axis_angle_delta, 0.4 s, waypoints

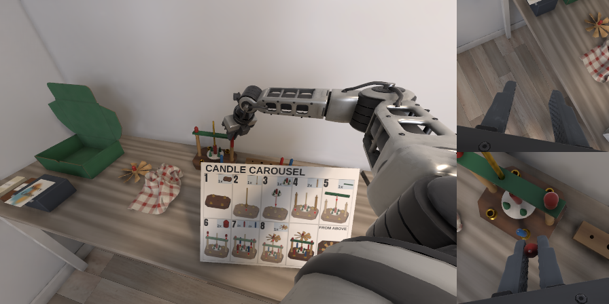R 558 -394 211, 49 -6 -87, -11 -99 0, 13. L 380 279 432, 56 0 -83, 0 -100 0, 40. Base. Head -36 37. Camera 110 -51 560, 64 -47 -61, -59 -81 0

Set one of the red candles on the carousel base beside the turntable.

right position: 7.2 5.7 -4.0; rotation: 0.05 -0.05 1.00 1.7; gripper: 0.1
left position: 0.1 0.0 0.0
base: 0.0 0.0 0.0
head: 0.1 0.0
